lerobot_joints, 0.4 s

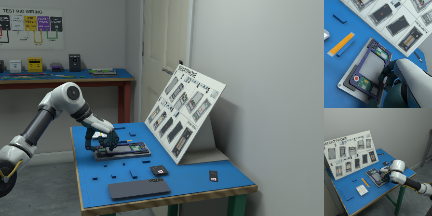R joints 9 7 116 -23 -97 44, 422 -340 26, -2 -2 -100, 62 -78 0, 25, tips 18 20 113, 16 77 116, 5 43 83, -10 40 66, -21 39 60. Torso joints 321. Base. Camera -438 -890 480, 89 35 -28, 38 -92 4
{"j1.pos": 8.8, "j2.pos": 6.8, "j3.pos": 115.9, "j4.pos": -22.9, "j5.pos": -97.4, "j6.pos": 43.7, "grip.pos": 26, "thumb_x.pos": 17.6, "thumb_y.pos": 19.8, "thumb_z.pos": 112.6, "index_x.pos": 16.4, "index_y.pos": 76.7, "index_z.pos": 116.1, "middle_x.pos": 5.4, "middle_y.pos": 43.1, "middle_z.pos": 82.6, "ring_x.pos": -9.9, "ring_y.pos": 40.2, "ring_z.pos": 65.9, "little_x.pos": -20.9, "little_y.pos": 39.2, "little_z.pos": 59.5, "t1.pos": 320.5, "forward.pos": 0.0, "left.pos": 0.0, "turn_left.pos": 0.0}

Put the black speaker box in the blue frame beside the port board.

{"j1.pos": 8.8, "j2.pos": 6.9, "j3.pos": 115.8, "j4.pos": -22.7, "j5.pos": -97.3, "j6.pos": 43.8, "grip.pos": 100, "thumb_x.pos": 15.2, "thumb_y.pos": -11.8, "thumb_z.pos": 123.0, "index_x.pos": 22.8, "index_y.pos": 104.3, "index_z.pos": 124.8, "middle_x.pos": 6.0, "middle_y.pos": 101.9, "middle_z.pos": 125.2, "ring_x.pos": -10.0, "ring_y.pos": 40.5, "ring_z.pos": 65.2, "little_x.pos": -21.3, "little_y.pos": 39.2, "little_z.pos": 59.2, "t1.pos": 320.5, "forward.pos": 0.0, "left.pos": 0.2, "turn_left.pos": 0.0}
